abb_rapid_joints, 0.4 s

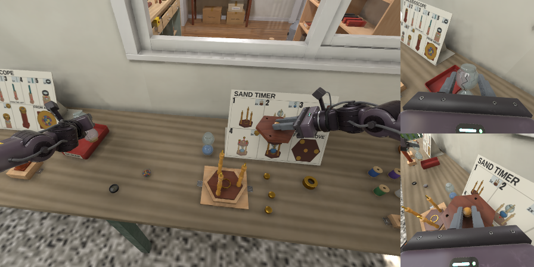R joints 96 61 -113 88 -22 29 -108, 629 -216 1062, 41 70 -59, 86 -51 0, 20. L joints 71 81 -98 98 -3 -41 -68, 611 522 1030, 80 42 -44, 50 -86 10, 51. Torso joints 808. Base. Head 6 47. Camera 135 9 1518, 68 7 -73, 10 -99 0
T_ROB_R: MoveAbsJ [96.3,61.5,-113.1,87.5,-21.8,28.7,-107.9], vmax, fine, tool0;
T_ROB_R: g_MoveTo 19.8;
T_ROB_L: MoveAbsJ [71.1,81.5,-97.6,98.2,-3.0,-41.1,-68.4], vmax, fine, tool0;
T_ROB_L: g_MoveTo 50.7;
Set_torso [807.5];
Set_base [0.0,0.0,0.0];
Set_head [6.0,46.9];

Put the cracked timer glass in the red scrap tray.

T_ROB_R: MoveAbsJ [96.3,61.5,-113.1,87.5,-21.7,28.8,-107.9], vmax, fine, tool0;
T_ROB_R: g_MoveTo 9.7;
T_ROB_L: MoveAbsJ [66.1,78.5,-105.7,85.2,28.9,-35.7,-83.7], vmax, fine, tool0;
T_ROB_L: g_MoveTo 44.9;
Set_base [-0.2,0.0,0.0];
